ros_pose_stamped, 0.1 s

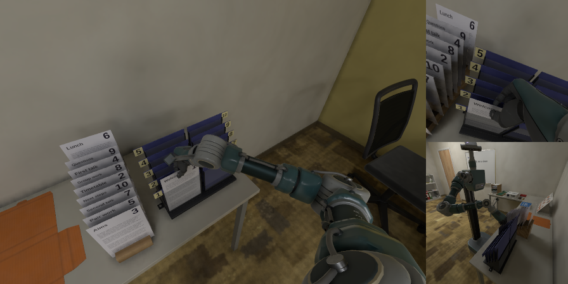R 555 -165 223, 9 29 -95, 99 -8 7, 2, tips 15 34 124, 16 59 125, 6 44 68, -10 42 61, -21 40 55. Base. Camera 124 -47 771, 62 -37 -69, -52 -86 0
pose: {position: {x: 0.5550, y: -0.1649, z: 0.2226}, orientation: {x: -0.722, y: -0.675, z: -0.131, w: 0.075}}
gripper: {position: 0.0023}
thumb: {thumb_x: 0.0150, thumb_y: 0.0343, thumb_z: 0.1245}
index: {index_x: 0.0157, index_y: 0.0587, index_z: 0.1254}
middle: {middle_x: 0.0062, middle_y: 0.0445, middle_z: 0.0681}
ring: {ring_x: -0.0096, ring_y: 0.0419, ring_z: 0.0607}
little: {little_x: -0.0214, little_y: 0.0398, little_z: 0.0551}
base: {forward: 0.0000, left: 0.0000, turn_left: 0.000}

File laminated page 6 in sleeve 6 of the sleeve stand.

pose: {position: {x: 0.5543, y: -0.1649, z: 0.2230}, orientation: {x: -0.722, y: -0.675, z: -0.131, w: 0.075}}
gripper: {position: 0.0037}
thumb: {thumb_x: 0.0151, thumb_y: 0.0336, thumb_z: 0.1245}
index: {index_x: 0.0154, index_y: 0.0598, index_z: 0.1256}
middle: {middle_x: 0.0062, middle_y: 0.0445, middle_z: 0.0697}
ring: {ring_x: -0.0096, ring_y: 0.0419, ring_z: 0.0632}
little: {little_x: -0.0204, little_y: 0.0382, little_z: 0.0576}
base: {forward: 0.0000, left: 0.0002, turn_left: 0.000}
